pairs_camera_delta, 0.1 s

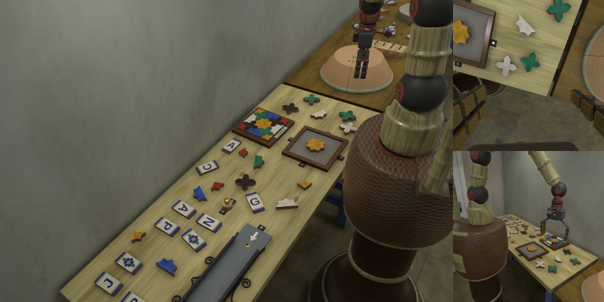R 558 -341 1599, 9 74 66, 29 -66 70, 131. Base. Camera 1963, -8 -74 -67

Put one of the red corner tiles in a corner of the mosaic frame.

position x=-52 y=+17 z=-13 rotation rx=+0.2 ry=+2.3 rz=+2.0 grip=-40 | base forward=+0 left=+0 turn_left=+0.0
